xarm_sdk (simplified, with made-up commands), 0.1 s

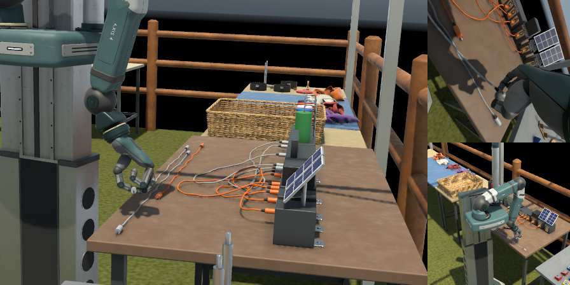R 45 348 61, 30 -3 -95, -44 88 -17, 0, tips 18 40 104, 19 61 107, 7 45 62. Base. Camera 1293 1047 498, -91 -36 -21, -38 93 4
arm.set_servo_cartesian([44.6, 348.2, 61.0, -170.2, 14.3, -151.2])
arm.set_gripper_position(0)
arm.move_thumb(18.1, 40.1, 104.1)
arm.move_index(18.8, 60.7, 106.5)
arm.move_middle(6.7, 45.0, 62.3)
base.move(0.0, 0.0, 0.0)

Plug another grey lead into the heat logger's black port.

arm.set_servo_cartesian([36.0, 366.9, 82.2, -162.3, 15.6, -137.1])
arm.move_thumb(21.1, 59.0, 91.9)
arm.move_index(22.3, 41.6, 94.9)
arm.move_middle(6.7, 45.0, 62.2)
